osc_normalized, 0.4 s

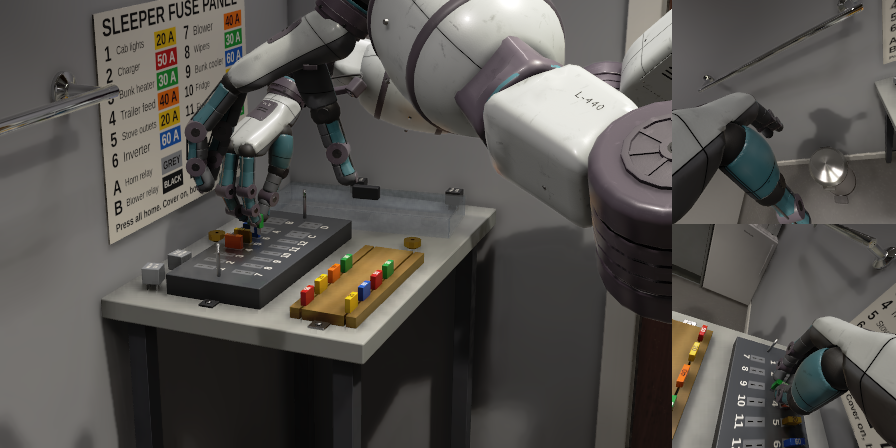R 733 -438 916, 7 7 -100, 70 71 9, 3, tips 22 48 152, 33 71 154, 8 71 153. L 681 5 1100, 0 0 -100, -100 0 0, 119, tips 21 13 152, 30 -130 154, 6 -130 154. Base. Camera 625 1117 1408, 0 -95 -31, -100 1 -1

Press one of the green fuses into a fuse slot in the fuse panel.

[0.216, 0.012, -0.046, 0.020, -0.014, 0.431, 1.00, 0.000, 0.000, 0.000, 0.000, 0.000, 0.000, 0.000, 0.000, 0.000, 0.000, 0.000, 0.000, 0.000, 0.000, 0.000, -1.00, 0.000, 0.000, 0.000, 0.000, 0.000, 0.000, 0.000, 0.000, 0.000, 0.000, 0.000, 0.000]
